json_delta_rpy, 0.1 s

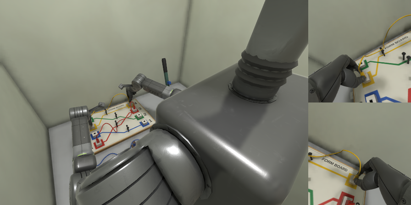R 652 -123 68, 4 11 -99, 98 -19 2, 1, tips 18 36 124, 16 58 126, 7 45 63, -10 43 56, -22 42 51. L 614 168 65, 11 -11 -99, -99 2 -11, 1, tips 17 -36 125, 16 -59 125, 7 -45 63, -11 -43 56, -22 -42 51. Base. Camera -55 244 674, 60 -50 -63, -63 -78 1

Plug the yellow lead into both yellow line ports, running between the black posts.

{"right": {"position": {"x": -0.7, "y": 0.1, "z": -0.3}, "rotation": {"roll": -0.2, "pitch": -0.5, "yaw": -2.0}, "grip": 0.00}, "left": {"position": {"x": -1.1, "y": -0.7, "z": -0.3}, "rotation": {"roll": 0.4, "pitch": -0.6, "yaw": 2.1}, "grip": 0.00}}
